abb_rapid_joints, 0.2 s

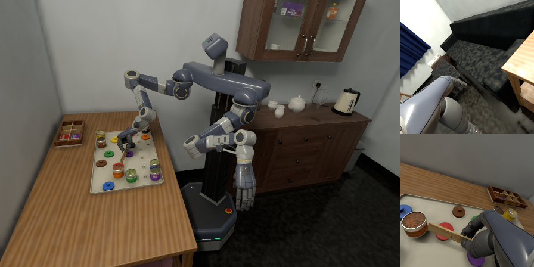R joints 51 95 -109 114 46 -80 134, 488 -240 74, 22 17 -96, 58 -81 -1, 0, tips 15 40 123, 24 51 126, 5 53 124, -10 41 58, -21 40 53. L joints -20 61 66 116 -46 -94 -36, 421 415 145, 0 -1 -100, -77 -64 0, 96, tips 15 12 123, 21 -106 124, 4 -106 125, -13 -107 122, -28 -104 102. Torso joints 518. Base. Camera 1074 670 817, -70 -50 -50, -62 78 9
T_ROB_R: MoveAbsJ [50.7,94.5,-108.9,114.4,46.5,-80.1,133.7], vmax, fine, tool0;
T_ROB_R: g_MoveTo 0.0;
T_ROB_R: Set_thumb [14.6,39.6,123.3];
T_ROB_R: Set_index [23.6,51.2,125.8];
T_ROB_R: Set_middle [5.4,52.5,124.2];
T_ROB_R: Set_ring [-9.7,40.6,58.4];
T_ROB_R: Set_little [-21.3,39.9,53.1];
T_ROB_L: MoveAbsJ [-19.7,61.4,65.6,116.3,-46.1,-94.2,-36.4], vmax, fine, tool0;
T_ROB_L: g_MoveTo 96.0;
T_ROB_L: Set_thumb [15.0,12.0,123.1];
T_ROB_L: Set_index [21.1,-105.7,124.2];
T_ROB_L: Set_middle [4.0,-106.2,125.3];
T_ROB_L: Set_ring [-12.5,-106.9,121.5];
T_ROB_L: Set_little [-28.1,-104.4,102.2];
Set_torso [517.8];
Set_base [0.0,0.0,0.0];

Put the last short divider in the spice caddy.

T_ROB_R: MoveAbsJ [54.9,95.2,-107.8,110.5,48.7,-81.0,133.7], vmax, fine, tool0;
T_ROB_R: g_MoveTo 0.2;
T_ROB_R: Set_thumb [21.3,79.1,98.1];
T_ROB_R: Set_index [16.5,25.5,111.5];
T_ROB_R: Set_middle [4.1,34.2,113.2];
T_ROB_R: Set_ring [-9.7,41.5,56.4];
T_ROB_R: Set_little [-21.2,40.8,52.1];
T_ROB_L: MoveAbsJ [-19.9,61.0,66.0,116.3,-45.8,-93.9,-36.3], vmax, fine, tool0;
Set_torso [520.0];
Set_base [0.0,0.1,0.0];
